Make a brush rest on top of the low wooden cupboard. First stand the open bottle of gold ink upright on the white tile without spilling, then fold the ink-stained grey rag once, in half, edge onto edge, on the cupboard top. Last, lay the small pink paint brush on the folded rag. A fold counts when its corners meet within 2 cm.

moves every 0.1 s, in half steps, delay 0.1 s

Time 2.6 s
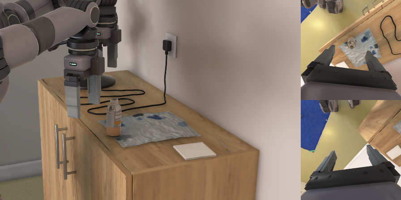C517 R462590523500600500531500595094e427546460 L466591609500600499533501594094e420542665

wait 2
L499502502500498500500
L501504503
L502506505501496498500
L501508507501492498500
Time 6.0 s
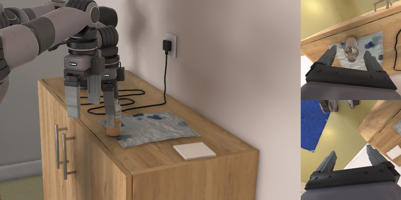C517 R462590523500600500531500595094e427547460 L471621608508600500506500600085e423557665

L504532500
L503526499
L500516500
hold
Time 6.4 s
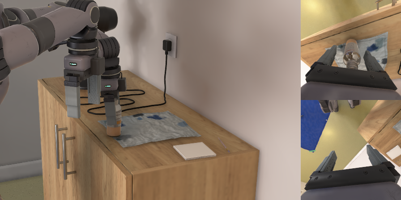C517 R462590523500600500531500595094e427547460 L472629608508600499506500600085e425559664

hold
hold
L500500500500500500496
hold
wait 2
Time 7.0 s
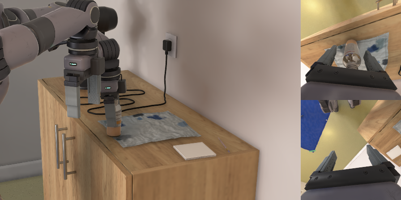C517 R462590523500600500531500595094e427547460 L472629608509600500506500600081e425559664

L500500500500500500496
hold
L500500500500500500496
hold
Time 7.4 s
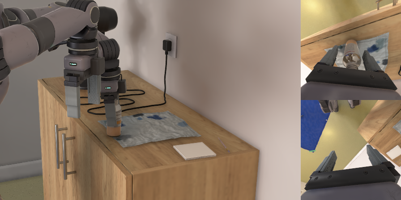C517 R462590523500600500531500595094e427547460 L472629608509600500506500600073e425559664

L500500500500500500496
hold
L500500500500500500496
hold
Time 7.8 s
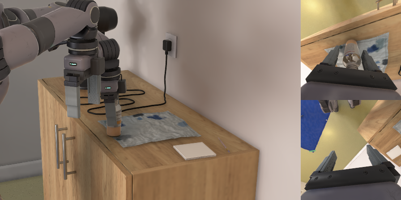C517 R462590523500600500531500595094e427547460 L472629608509600500506500600065e425559664

L500498500500500500496
hold
L500500500500500500496
hold
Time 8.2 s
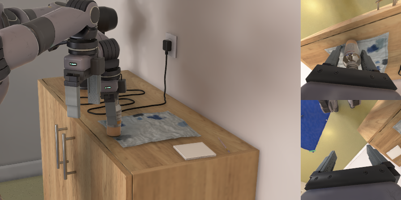C517 R462590523500600500531500595094e427547460 L472629608508600500506500600057e425559664

L500500500500500500496
hold
L500500500500500500496
hold
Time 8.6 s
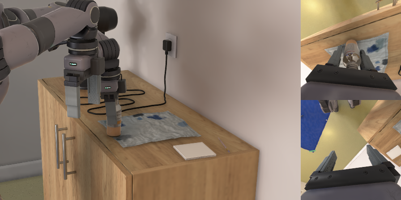C517 R462590523500600500531500595094e427547460 L472629608508600500506500600049e425559664

L500500500500500500496
hold
L500500500500500500496
hold
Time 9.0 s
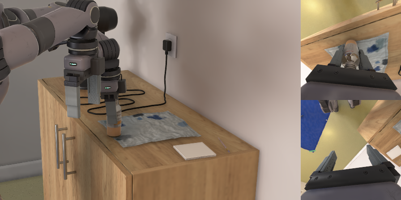C517 R462591523500600500531500595094e427547460 L472629608508600500506500600045e425559664

L500492500
L500476500500500500506
L500466500
L500464500
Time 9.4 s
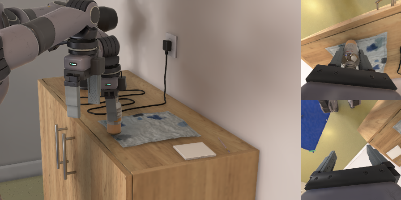C517 R462591523500600500531500595094e427547460 L472626608509600500506500600045e424558665

L500474500
L501488498
hold
L500500500
